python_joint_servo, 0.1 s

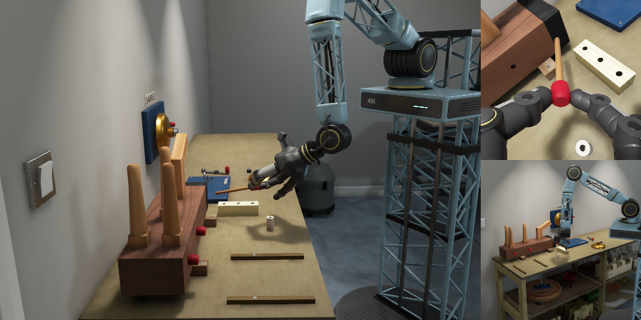R joints -7 55 13 122 -108 63 -73, 671 -25 1002, 48 -66 -57, -88 -34 -34, 17, tips 0 -21 175, 30 100 174, 0 19 177, -30 95 176. Torso joints 721. Camera 1332 1042 1411, -47 -84 -25, -87 50 -2
arm.servo_j([-0.122, 0.961, 0.219, 2.133, -1.886, 1.108, -1.272])
arm.gripper.move(0.017)
arm.move_thumb(0.000, -0.021, 0.175)
arm.move_index(0.030, 0.100, 0.174)
arm.move_middle(0.000, 0.019, 0.177)
arm.move_ring(-0.030, 0.095, 0.176)
torso.move(0.721)

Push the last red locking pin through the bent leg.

arm.servo_j([-0.222, 1.057, 0.151, 2.143, -2.008, 1.226, -1.281])
arm.gripper.move(0.002)
arm.move_thumb(0.000, 0.003, 0.163)
arm.move_index(0.030, 0.100, 0.175)
arm.move_middle(0.000, -0.018, 0.158)
